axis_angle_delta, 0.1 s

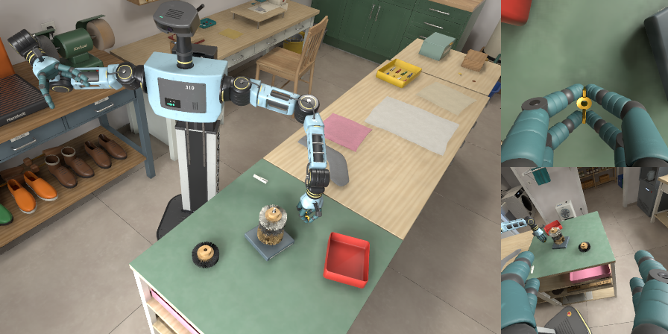R 415 -285 505, 44 78 -44, 78 -58 -25, 112, tips 19 -66 131, 19 66 131, -19 66 131, -19 -66 131. L 398 572 46, -1 -1 -100, 27 -96 0, 0, tips 19 7 130, 19 -8 131, -19 -8 130, -19 7 130. Base. Camera 1348 393 1158, -73 -5 -68, -13 99 7

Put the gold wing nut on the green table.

right position: 0.0 0.0 0.0; rotation: 0.39 -0.91 -0.10 0.1
left position: -0.2 0.2 -2.4; rotation: 0.66 -0.33 0.67 0.6; thumb: 0.0 -1.3 -0.6; index: 0.0 2.1 -1.1; middle: 0.0 1.8 -0.9; ring: 0.0 -1.9 -1.0
